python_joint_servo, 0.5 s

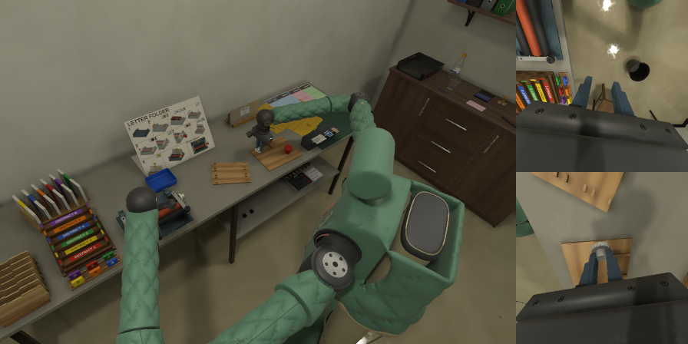R joints 82 72 -89 121 -100 85 -28, 645 -407 903, 5 -4 -100, 97 -23 6, 16. L joints 102 73 -88 122 -80 100 -73, 612 405 1105, -1 1 -100, -85 53 1, 36. Torso joints 634. Base. Camera 107 757 2052, 29 -63 -72, -86 -50 9
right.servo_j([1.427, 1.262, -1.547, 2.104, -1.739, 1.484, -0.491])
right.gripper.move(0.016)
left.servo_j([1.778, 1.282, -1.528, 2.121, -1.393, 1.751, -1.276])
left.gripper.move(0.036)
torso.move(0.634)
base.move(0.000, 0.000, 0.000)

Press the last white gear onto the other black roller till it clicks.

right.servo_j([1.356, 1.150, -1.474, 2.126, -1.678, 1.249, -0.340])
right.gripper.move(0.000)
left.servo_j([1.778, 1.283, -1.528, 2.122, -1.393, 1.750, -1.276])
